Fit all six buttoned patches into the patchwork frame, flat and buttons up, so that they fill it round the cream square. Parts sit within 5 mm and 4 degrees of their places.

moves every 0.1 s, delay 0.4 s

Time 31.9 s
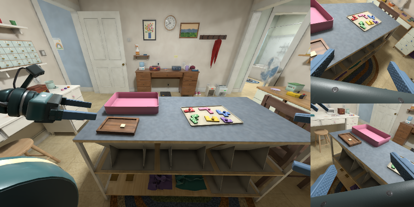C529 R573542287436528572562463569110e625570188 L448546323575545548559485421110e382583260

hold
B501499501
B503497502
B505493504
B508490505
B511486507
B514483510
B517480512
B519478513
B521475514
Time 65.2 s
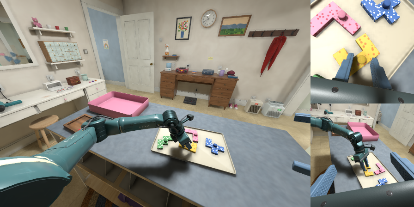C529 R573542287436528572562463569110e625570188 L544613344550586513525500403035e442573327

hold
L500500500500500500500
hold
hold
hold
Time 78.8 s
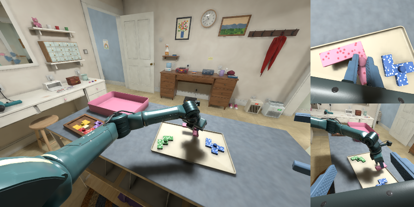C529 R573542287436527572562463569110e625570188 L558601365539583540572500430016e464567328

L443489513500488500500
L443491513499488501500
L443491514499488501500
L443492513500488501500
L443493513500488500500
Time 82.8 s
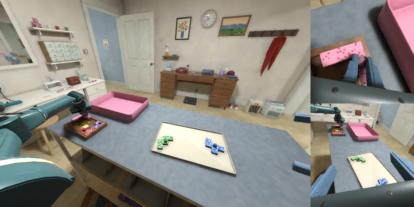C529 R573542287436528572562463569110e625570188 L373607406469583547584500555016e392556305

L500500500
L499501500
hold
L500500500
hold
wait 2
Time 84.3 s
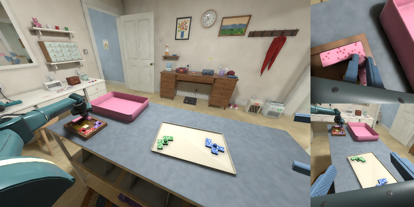C529 R573542287436528572562463569110e625570188 L373610406469583546583500556016e393557306

hold
hold
hold
hold
hold
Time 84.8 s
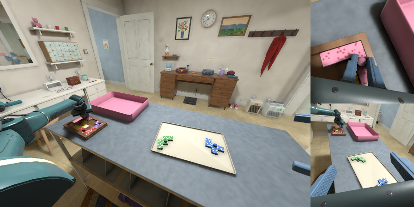C529 R573542287436528572562463569110e625570188 L373612406469583547583500555024e393557306

L500493500
L502485500
L512479496500499500500
L524479492500497500509
L538485487500496500500
L547492483499495499500
L552498482499494499500
L552500482499494499500
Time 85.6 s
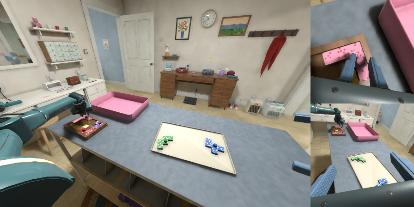C529 R573542287436528572562463569110e625570188 L375607406469583546583500556026e392556305

L552502482499494499500
L552502482499494499500
L553501482499494499500
L552500482499494500500e515506515
L552501482499494500500
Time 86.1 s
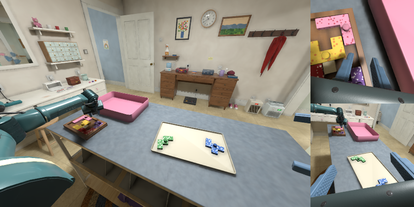C529 R573542287436528572562463569110e625570188 L399602397465583543578500563035e390554304

L552500482499494499500
L552500482499494499500
L551500482499494499500
L552501482499494499500
L552501482499494500500e532505519
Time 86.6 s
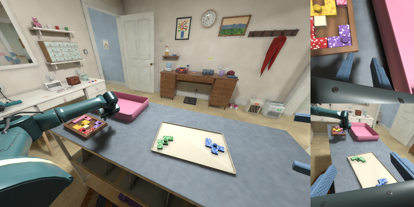C529 R573542287436528572562463569110e625570188 L426602387461584538570500571035e397558310

L552501482499494500500e535495521
L552500482500494499500e535489520
L551500482500494499500e538486519
L551500482499495499500e542483518
L551500482499494500500e543482515
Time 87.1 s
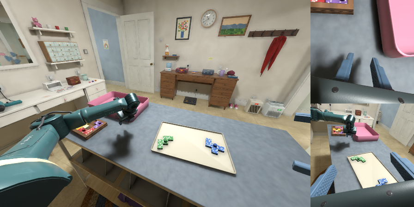C529 R573542287436528572562463569110e625570188 L453603378458585533562500579035e413563320

L552501481499494499500e547480513
L552501481499494499500e547479509
L551500482499494499500e552478506
L551500482499494499500e553478502
L551501482500494499500e555480497
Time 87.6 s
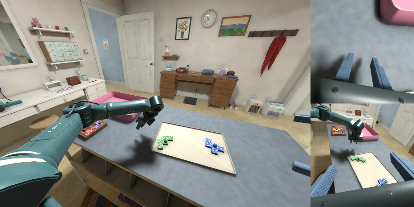C529 R573542287436528572562463569110e625570188 L480603368455585528553500585035e434556330

L547502484500495499500e550487493
L541504486500496499500e542495491
L529507490500497499500
L518507494
L508504498
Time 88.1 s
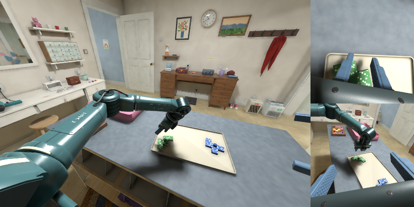C529 R573542287436528572562463569110e625570188 L508603358454586522543500590035e461545331

L502502499500500500500
L500501500
hold
L499501500
L495503496
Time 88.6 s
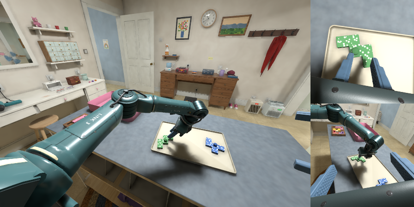C529 R573541287436528572562463569110e626569188 L521604353453586520539500592035e475544328

L490507493
L486512494
L485516498
L489516500
L492513501
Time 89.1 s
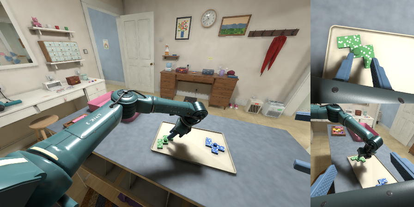C529 R573541287436528572562463569110e625569188 L520605352453586520539500592035e474544328

L496507501
hold
hold
L500500500499500500475
hold
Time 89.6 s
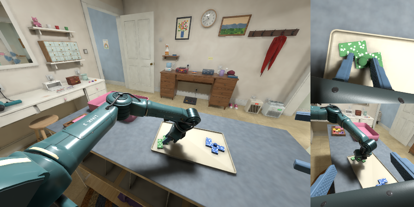C529 R573541287436528572562463569110e626569188 L514613352453586520539500592035e469547330

hold
hold
hold
hold
hold
L500500500500500500490
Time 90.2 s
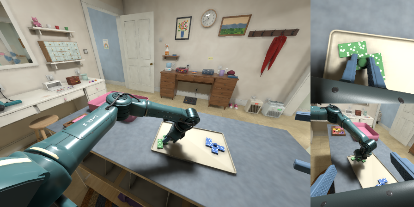C529 R573541287436528572562463569110e626569188 L514613352453586520539500592018e468547330

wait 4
L500493500
L500484501
L500476501
L497473501500501500500e495478500
L485475505500506500500e483474502
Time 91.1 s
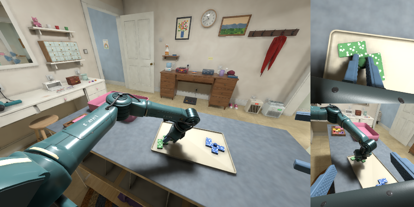C529 R573541287436528572562463569110e626569188 L514613352453586520539501592016e468547330

L471479510500512500500e465475503
L461488513500517500500
L458496513500519500500
L458498513500519500500
L458499514500519500500
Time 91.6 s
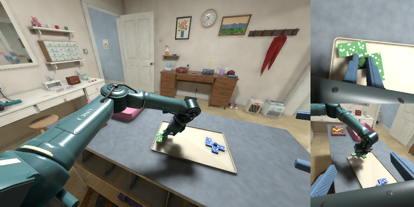C529 R573540287436527572562463569110e626568188 L512601353454586522543500590016e464538330

L458501514500519501500
L458501513500519500500
L458500513500519500500
L458500513500519500500
L459500513500519500500
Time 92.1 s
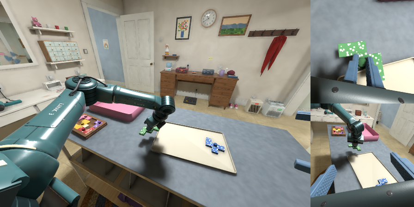C529 R573540287436527572562463569110e626569188 L490598360464586536570499571016e438533330

L459500513500519500500
L459500513500520500500
L458501513500520500500
L458500513501520500500
L459499513501519500500
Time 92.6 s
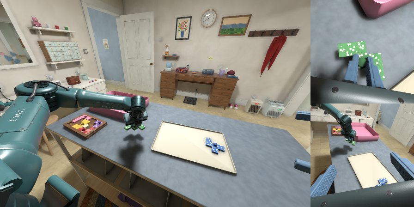C529 R573540287436527572562463569110e626569188 L468598367478586546590500543016e411535321

L459499513501519500500
L459500512500519500500
L458500512500519501500
L458500513501520501500
L458500513501520500500
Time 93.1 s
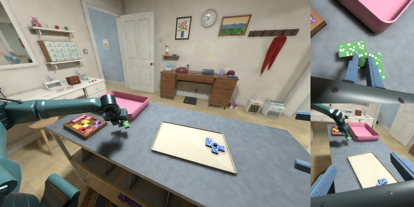C529 R573540287436527572562463569110e626569188 L446599374496586551600500509016e389541302

L457501512500519500500
L458500512500519501500
L458501511501519501500
L457501511501519501500
L457502511500519501500
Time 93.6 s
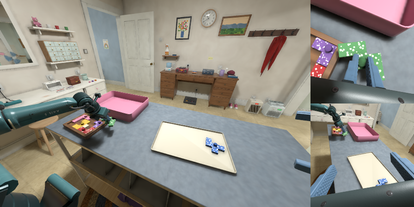C529 R573540287436527572562463569110e626569188 L424599381514586549596500474016e380546289

L461504510500518501500
L466507508500516501500
L477509506500511501500
L487510504500506501500e508496514
L494508501500503501500e505497507
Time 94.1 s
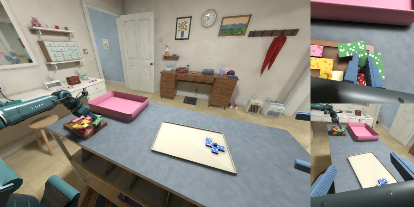C529 R573540287436528572562463569110e626569188 L402599387530586542582500443016e380546289

L498503500e502498502
hold
hold
L500501499500501500500
L500503498500502499500
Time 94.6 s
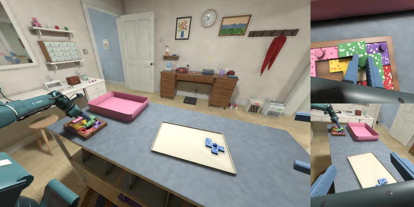C529 R573541287436528572562463569110e625569188 L392604389536586536570500429016e385545297

L500508499
L500511500
L500508500
L500503499
hold
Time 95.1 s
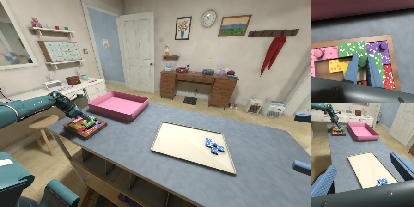C529 R573541287436528572562463569110e625570188 L392605389537586535569500428016e385545297

hold
hold
hold
L501501500
L501503500
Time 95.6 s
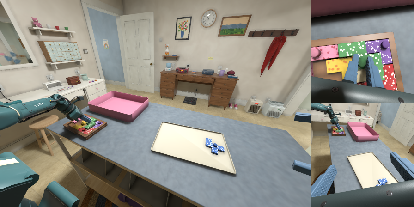C529 R573541287436528572562463569110e625569188 L392608389537586535569500427016e385546298

L500504500
L500505500
L500506500
L500506500
hold
L499502500500500500510
hold
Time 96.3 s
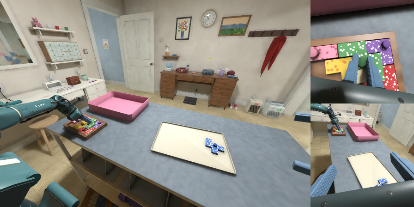C529 R573541287436528572562463569110e625569188 L392610389537586535569500427016e385546298

hold
hold
hold
hold
L501493500
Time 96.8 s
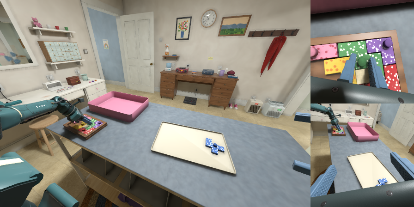C529 R573541287436528572562463569110e625569188 L392612389538586535569500427026e386546299

L503485500
L513479498
L526479494500501500509
L540485491
L549492489500502499500
L554497489501502499500
L555499488500502499500
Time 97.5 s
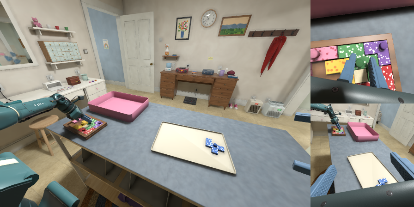C529 R573541287436528572562463569110e625569188 L394607389537586535569500427026e385545297

L555500487500502499500
L555500487500503499500
L555501487500503499500
L555500488500503499500
L554500488
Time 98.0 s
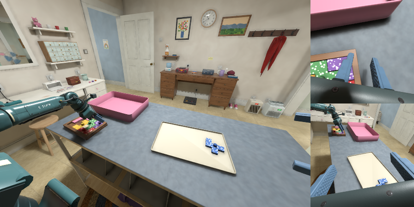C529 R573541287436528572562463569110e625569188 L418602383538586535567500426035e381546292

Re500499500 L555500487500502499500e511494517
L554500487500502499500
L553499488501502499500
L554501487500503499500
L555500487
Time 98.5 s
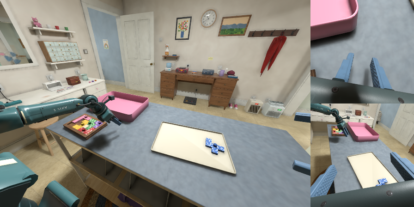C529 R573541287436528572562463569110e625569188 L447602377540585533564500423035e384545296

L553500487500502499500e527492527
L553500488500502499500
L554500488500503499500
L554501487
L553500488500502500500
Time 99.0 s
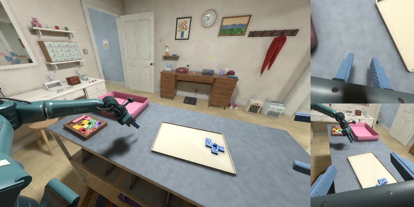C529 R573541287436528572562463569110e625569188 L476602370542585532561500421035e394542308

L553500488500502500500e541496523
L554501488500502499500e545495521
L554500488501502499500e546496518
L554499488501503499500e547499515
L553500488e548500512
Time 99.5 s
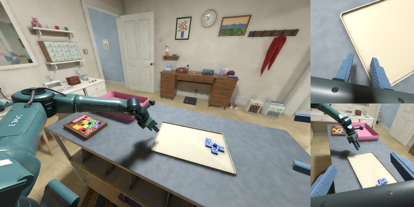C529 R573542287436528572562463569110e625569188 L504602363544584531558500419035e411539322

L554500488500502499500
L554500488501502500500
L553500488501502500500
L553500488501502499500
L553500488500502499500e550502495
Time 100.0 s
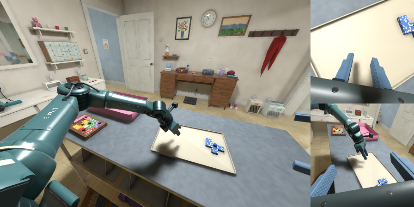C529 R573541287436528572562463569110e625569188 L533602357546584530555500416035e436538330

L553501488500502499500
L549501490501502499500
L542503491501502499500
L530506494
L518508496
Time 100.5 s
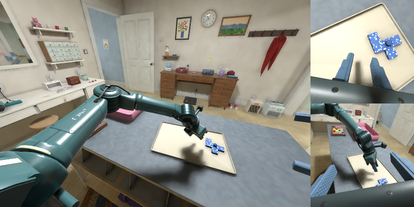C529 R573541287436528572562463569110e626569188 L561603350547583528552500414035e463540331

L508505499
hold
L500500500
hold
L499501499
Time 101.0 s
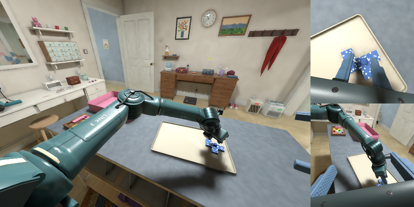C529 R573541287436528572562463569110e626569188 L580604346548583528550500413035e481543326

L497504496500501500500
L495507493
L498512494
L503516499
L506515502
L506511503
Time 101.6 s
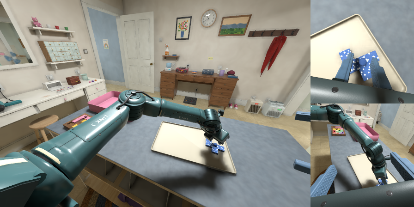C529 R573541287436528572562463569110e626569188 L580605345549583528549500413035e481544326

L504506501
hold
L500500500
L500500500500500500475
hold
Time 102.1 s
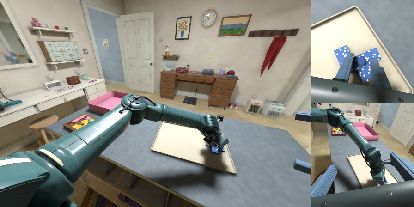C529 R573541287436528572562463569110e626569188 L582612344549583527549500413035e483548325

hold
L500500500
hold
hold
L500500500500500500493
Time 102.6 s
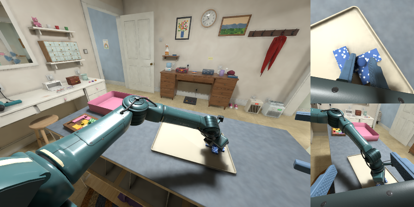C529 R573541287436528572562463569110e626569188 L582613345549583528549500413023e483548324

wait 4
L500493501
L500484501
L500475501
L496471501500499500500
L480474504500496500500
L463479509500493500500e468478511
L450489512499490501500
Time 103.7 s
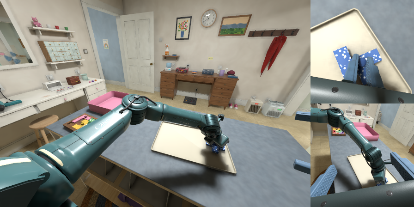C529 R573541287436528572562463569110e626569188 L582610345549583527549500413016e483547325

L445496513499489501500
L443501513500488501500
L443501513500488500500
L442501513499488500500e452495502
L442501514499488501500e453495499
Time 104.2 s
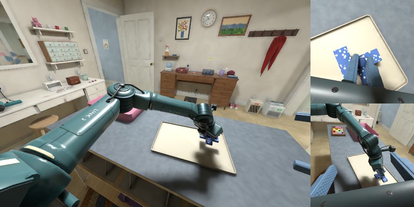C529 R573541287436527572562463569110e625569188 L569598348546583532557500418016e470538329

L443501514500488501500e455497496
L442502513500488501500e454499493
L443501513500488500500e455499490
L443500513500488500500e455499487
L443500513500488501500
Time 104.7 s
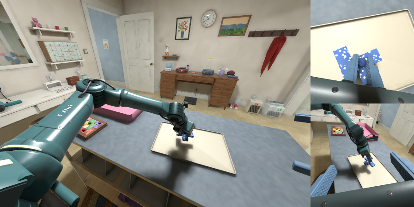C529 R573542287436527572562463569110e625570188 L539599355538583541573500432016e445535331

L444500513500488501500
L443501513500488500500
L443501513500488500500e462503478
L443500513500488500500
L444500513500488501500
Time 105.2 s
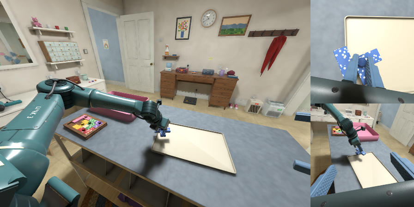C529 R573541287436528572562463569110e625569188 L508598362529583548586500449016e421534326

L444501513500488501500
L443500513500488500500
L443499513500488500500
L443500513500488500500
L443500513500488501500
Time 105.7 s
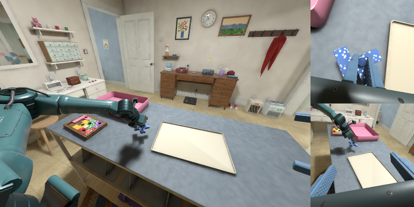C529 R573541287436527572562463569110e625569188 L478599369517583553595500469016e400538314

L442500513500488501500
L442500513500488501500
L442501512500488500500
L443500512501488500500
L443500512501488501500
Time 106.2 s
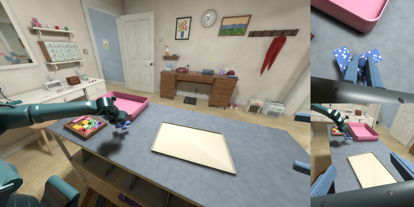C529 R573541287436527572562463569110e625569188 L448599376506583555600500490016e387543300

L443500513500488501500
L442500513500488500500
L442500512501488500500
L441500512501488501500
L443500512500488501500
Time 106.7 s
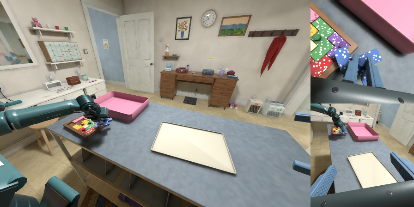C529 R573541287436528572562463569110e625569188 L418600382493583555599500512016e380546289

L443501512500488501500
L448502511500489501500
L454505509500490501500
L469509506501493500500
L483511503
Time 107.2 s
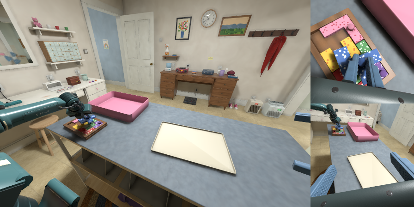C529 R573541287436528572562463569110e625569188 L387600389482583552594500533016e379546288

L494507501500499501500
hold
hold
hold
L499501500500499500500
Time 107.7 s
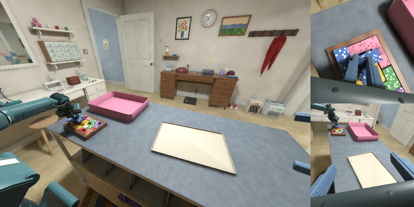C529 R573541287436528572562463569110e625569188 L367604393474583550589499546016e381546291

L498503500500498499500
L499508500
L500511500
L500508500
hold
